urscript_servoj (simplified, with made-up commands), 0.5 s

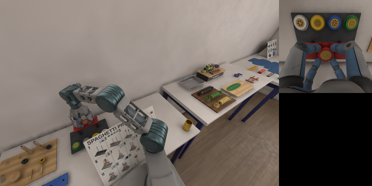R joints 14 -57 45 65 0 70 -7, 580 297 126, 0 0 -100, 64 77 0, 43, tips 0 -30 158, 32 0 157, 0 32 158, -30 0 157. Torso joints 579. Base. Camera 18 128 761, 70 -32 -64, -41 -91 0
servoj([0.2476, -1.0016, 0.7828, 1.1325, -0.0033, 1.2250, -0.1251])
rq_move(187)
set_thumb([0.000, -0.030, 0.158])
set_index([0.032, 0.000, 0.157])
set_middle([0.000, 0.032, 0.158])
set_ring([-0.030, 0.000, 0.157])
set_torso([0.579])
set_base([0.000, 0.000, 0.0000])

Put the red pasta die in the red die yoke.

rq_move(164)
set_thumb([0.000, -0.038, 0.158])
set_index([0.038, 0.000, 0.158])
set_middle([0.000, 0.038, 0.158])
set_ring([-0.038, 0.000, 0.158])
set_base([0.000, 0.000, -0.0003])
